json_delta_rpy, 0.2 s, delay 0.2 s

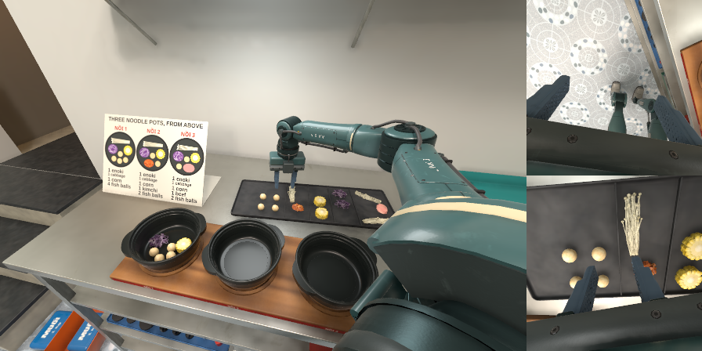R 512 -474 80, 1 1 -100, -59 -81 -1, 45. L 508 259 242, 0 0 -100, 0 -100 0, 110. Base. Head -38 35. Camera 98 -54 526, 65 -51 -57, -62 -79 0

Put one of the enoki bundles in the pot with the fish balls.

{"right": {"position": {"x": 0.0, "y": -5.9, "z": -1.6}, "rotation": {"roll": 0.1, "pitch": 0.0, "yaw": -1.3}}}
